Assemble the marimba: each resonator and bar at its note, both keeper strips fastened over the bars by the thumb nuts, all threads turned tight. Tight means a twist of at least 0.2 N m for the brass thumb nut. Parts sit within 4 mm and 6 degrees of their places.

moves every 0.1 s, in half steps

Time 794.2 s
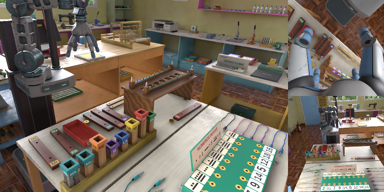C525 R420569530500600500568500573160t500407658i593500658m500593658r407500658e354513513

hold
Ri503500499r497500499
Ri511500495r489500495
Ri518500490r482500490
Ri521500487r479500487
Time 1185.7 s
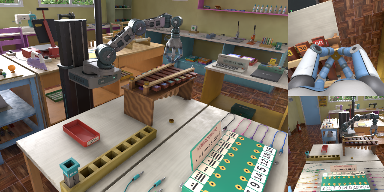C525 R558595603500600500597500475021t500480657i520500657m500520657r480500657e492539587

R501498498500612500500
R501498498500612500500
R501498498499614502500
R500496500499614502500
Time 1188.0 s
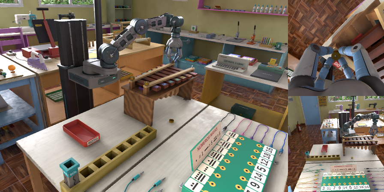C525 R558595603500600500444500417030t500476657i524500657m500525657r476500658e495539590

R500500500500386500500i502500500r497500500
R500498500500386500500t500499501i502500500m500501500
R499498497503386499500
R500498500503386499500t500499500
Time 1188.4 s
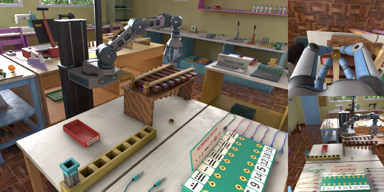C525 R558595603500600499525500403033t500474657i526500657m500526657r473500657e492538586

R500500500502388501500t500499500
R500500500500388500500
R501498498500386500500i501500501
R501498498502386501500
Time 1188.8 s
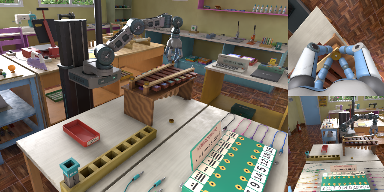C525 R558595603500600499588500453034t500473657i527500657m500526657r473500658e490537582

R502498501502386501500
R500498500500386500500
R501496498501388498500
R501502498500388500500
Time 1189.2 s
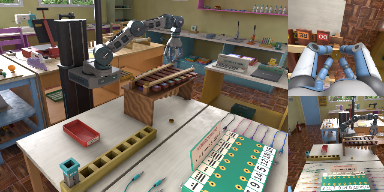C525 R558595603500600500594500534034t500473657i528500658m500526657r473500658e491540578

R499504502500386500500
R499500502500386500500
R498498499502386501500
R500500500501386503500e497490505
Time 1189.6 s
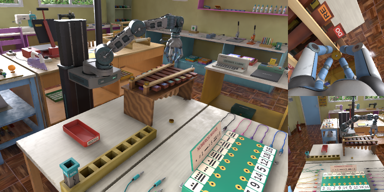C525 R558595603500600500538500592034t500473657i528500658m500526657r473500658e494539576

R499502502500386500500
R497500501500386500500e491506506
R501498498500388500500e491508511
R501498503500388500500
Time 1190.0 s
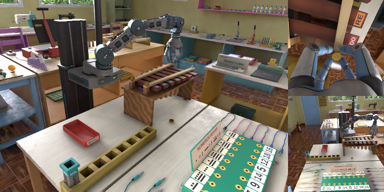C525 R558595602500600500458500591034t500473657i528500658m500526657r473500658e492538578

R498496503500390500500
R501500498500388500500
R501502498500388500500
R500500500500386500500
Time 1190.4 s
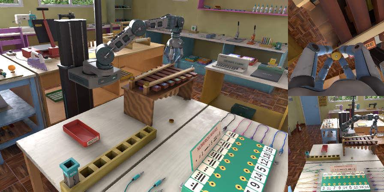C525 R558595603500600500405500531034t500473657i528500658m500526657r473500658e494539577

R498500499500408500500
R500500500500452500500
R499500502502486501500
hold
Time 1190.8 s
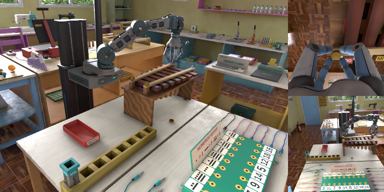C525 R558595603500600500401500489034t500473657i528500658m500526657r473500658e496539576

hold
R498500499500506500500t500504501i494500500m500496501r505500500
R498498499500518500500
R500500500500554500500t500505500i494500500m500495500r505500500
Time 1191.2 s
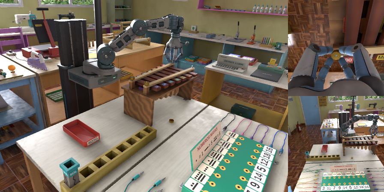C525 R558595603500600500400500494029t500476658i524500658m500524658r476500658e496538576

R501500498500590500500t500506500i494500500m500494500r505500500
R500500500500610500500t500506500i494500500m500494500r505500500
R500498500498614499500t500502499i497500499m500498499r502500499
R500500500498614499500t500506496i490500495m500490495r510500495
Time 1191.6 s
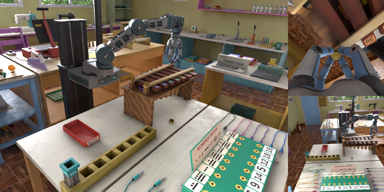C525 R558595603500600500422500562023t500479659i521500659m500522659r478500659e493538577

R500500500500614500500t500511493i482500490m500482490r518500490
R500498500500614500500t500514492i478500487m500477487r522500488
R500498500500614500500t500513493m500478488e496502507
R500496500500614500500i479500488
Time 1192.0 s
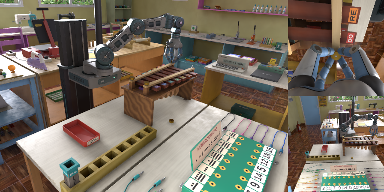C525 R558595603500600500494500600021t500481657i519500657m500520657r480500657e491538578

R500496500500612500500
R502496501500614500500
R502496501500614500500
R500496500500614500500e496472500
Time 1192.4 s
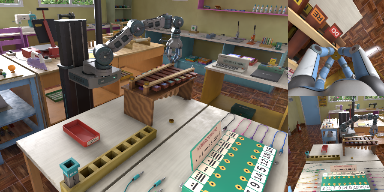C525 R558595603499600500569500572021t500480657i520500657m500520657r480500657e491540581

R500496500500614500500e495452490
R500496500501614498500
R501496498500614500500
R501496498500614500500
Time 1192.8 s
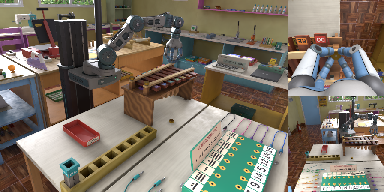C525 R558595603500600500600500498021t500480657i520500657m500520657r480500657e490533580

R501496498500614500500
R500496500501614498500
R500496500501614498500e499494497
R501496498500614500500
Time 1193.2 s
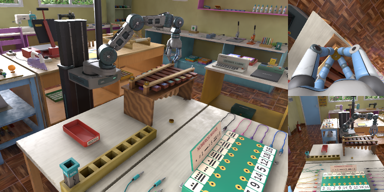C525 R558595603500600500566500425021t500480657i520500657m500520657r480500657e489532580

R501496498500614500500
R500496500500614500500
R500496500500614500500
R500496500500614500500e498500499
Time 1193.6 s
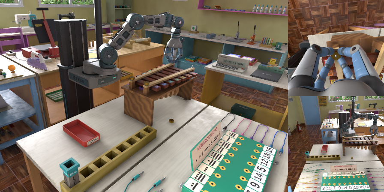C525 R558595603500600500489500401021t500480657i519500657m500520657r480500657e490530581

R498496499501608498500
R498496499501568498500
R500496500500526500500
hold
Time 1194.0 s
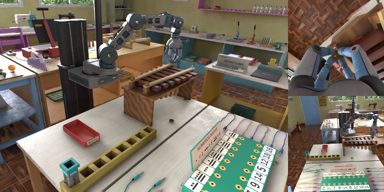C525 R558595603500600500441500419021t500480657i520500657m500520657r480500657e489530581

hold
R498496499500494500500t500509496i484500492m500484492r516500492
R498496499500484500500t500503499i494500498m500494498r506500498
R500496500500452500500t500499500i501500500m500501500r499500500
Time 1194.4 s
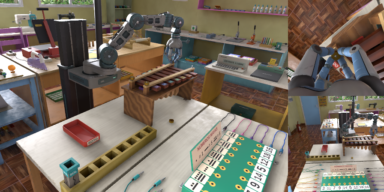C525 R558595603500600500446500416022t500480657i520500658m500521658r479500657e489530581

R500498500500418500500t500497500i503500500m500503500r497500500
R498498499500400500500t500495499i505500499m500505499r495500499
R498500499500396500500t500494500i506500499m500505499r495500499
R500500500500396500500
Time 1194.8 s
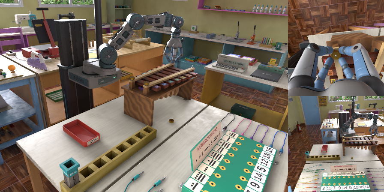C525 R558595603500600500508500400032t500475657i525500657m500525657r475500657e489531581

R500500500500396500500t500499500i502500500m500502500r498500500
R500500500500396500500t500500501e500510496
R500502500500396500500
R500502500500396500500
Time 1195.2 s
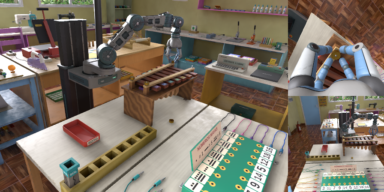C525 R558595603500600500574500433035t500473658i527500657m500527657r473500657e490532580

R500500500500396500500
R500498500500398500500
R498500499500404500500
R500500500500438500500
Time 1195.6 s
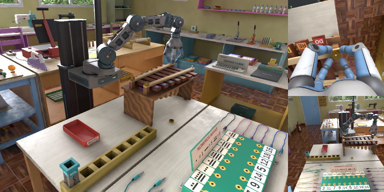C525 R558595603500600500600500500035t500473658i527500657m500527657r473500657e490533580

R500500500500476500500
hold
hold
hold
Rt500506499i496500500m500496500r504500500
